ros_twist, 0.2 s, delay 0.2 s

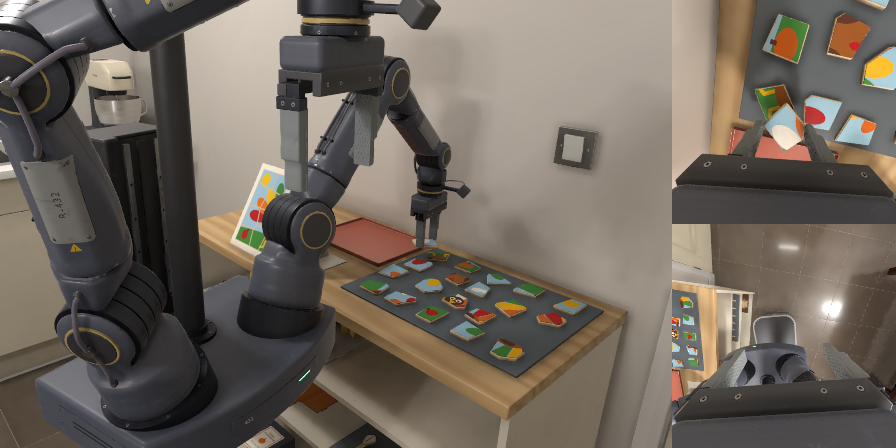R 354 -129 453, 0 0 -100, 0 -100 0, 110. L 127 666 61, 0 0 -100, -7 -100 0, 59. Base. Camera 644 -570 587, -51 79 -35, 84 55 2

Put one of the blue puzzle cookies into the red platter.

right_twist: {linear: {x: 0.000, y: 0.000, z: 0.000}, angular: {x: 0.00, y: 0.00, z: 0.00}}
right_gripper: {position: 0.110}
left_twist: {linear: {x: -0.189, y: 0.124, z: -0.003}, angular: {x: 0.02, y: -0.01, z: 0.62}}
left_gripper: {position: 0.055}
cmd_vel: {linear: {x: 0.000, y: 0.000}, angular: {z: 0.00}}
